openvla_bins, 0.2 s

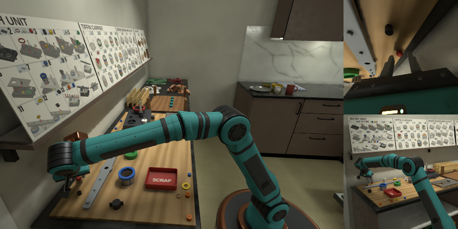R -387 253 709, -27 53 80, -90 16 -41, 36. Camera 579, 2 -91 -42

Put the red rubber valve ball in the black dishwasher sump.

128 128 128 128 128 128 84
